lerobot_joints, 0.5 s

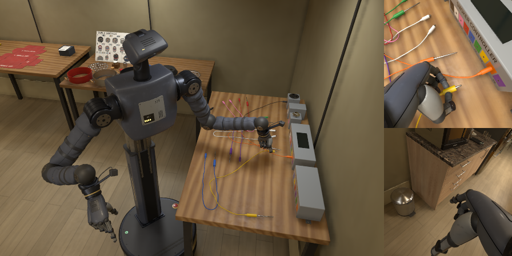R joints -8 46 18 132 43 -83 51, 440 -351 1083, 14 31 -94, 91 -42 0, 72, tips 15 -12 123, 15 106 124, 6 44 74, -10 40 66, -22 39 59. L joints -5 24 35 101 7 -97 112, 366 582 912, 52 -6 -85, 62 -66 42, 1, tips 18 -35 105, 18 -57 107, 7 -45 64, -10 -43 57, -21 -41 52. Torso joints 831. Base. Camera 1154 -481 2032, -66 45 -60, 56 83 -1
{"right_j1.pos": -8.2, "right_j2.pos": 46.5, "right_j3.pos": 18.1, "right_j4.pos": 132.3, "right_j5.pos": 43.4, "right_j6.pos": -83.0, "right_j7.pos": 50.9, "right_grip.pos": 75, "right_thumb_x.pos": 15.1, "right_thumb_y.pos": -12.3, "right_thumb_z.pos": 123.0, "right_index_x.pos": 15.3, "right_index_y.pos": 105.5, "right_index_z.pos": 123.8, "right_middle_x.pos": 6.0, "right_middle_y.pos": 43.5, "right_middle_z.pos": 74.2, "right_ring_x.pos": -9.8, "right_ring_y.pos": 40.0, "right_ring_z.pos": 66.1, "right_little_x.pos": -21.6, "right_little_y.pos": 38.6, "right_little_z.pos": 59.4, "left_j1.pos": -5.3, "left_j2.pos": 23.7, "left_j3.pos": 34.8, "left_j4.pos": 101.3, "left_j5.pos": 6.6, "left_j6.pos": -96.8, "left_j7.pos": 111.9, "left_grip.pos": 1, "left_thumb_x.pos": 17.9, "left_thumb_y.pos": -34.8, "left_thumb_z.pos": 105.3, "left_index_x.pos": 18.5, "left_index_y.pos": -57.2, "left_index_z.pos": 107.5, "left_middle_x.pos": 6.5, "left_middle_y.pos": -44.7, "left_middle_z.pos": 64.2, "left_ring_x.pos": -9.9, "left_ring_y.pos": -42.8, "left_ring_z.pos": 57.2, "left_little_x.pos": -21.5, "left_little_y.pos": -41.1, "left_little_z.pos": 51.8, "t1.pos": 830.9, "forward.pos": 0.0, "left.pos": 0.0, "turn_left.pos": 0.0}

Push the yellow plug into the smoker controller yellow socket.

{"right_j1.pos": -8.3, "right_j2.pos": 46.5, "right_j3.pos": 18.2, "right_j4.pos": 132.3, "right_j5.pos": 43.4, "right_j6.pos": -83.0, "right_j7.pos": 50.9, "right_grip.pos": 75, "right_thumb_x.pos": 14.9, "right_thumb_y.pos": -12.0, "right_thumb_z.pos": 123.1, "right_index_x.pos": 15.6, "right_index_y.pos": 105.6, "right_index_z.pos": 124.2, "right_middle_x.pos": 6.0, "right_middle_y.pos": 43.5, "right_middle_z.pos": 74.1, "right_ring_x.pos": -9.8, "right_ring_y.pos": 40.1, "right_ring_z.pos": 66.0, "right_little_x.pos": -21.5, "right_little_y.pos": 38.6, "right_little_z.pos": 59.3, "left_j1.pos": -5.5, "left_j2.pos": 25.9, "left_j3.pos": 36.3, "left_j4.pos": 93.4, "left_j5.pos": 5.5, "left_j6.pos": -92.1, "left_j7.pos": 110.7, "left_grip.pos": 0, "left_thumb_x.pos": 17.8, "left_thumb_y.pos": -35.7, "left_thumb_z.pos": 104.4, "left_index_x.pos": 18.7, "left_index_y.pos": -54.4, "left_index_z.pos": 106.0, "left_middle_x.pos": 6.5, "left_middle_y.pos": -44.7, "left_middle_z.pos": 64.4, "left_ring_x.pos": -10.1, "left_ring_y.pos": -42.7, "left_ring_z.pos": 56.4, "left_little_x.pos": -21.1, "left_little_y.pos": -41.0, "left_little_z.pos": 51.9, "t1.pos": 831.0, "forward.pos": 0.0, "left.pos": 0.0, "turn_left.pos": 0.0}
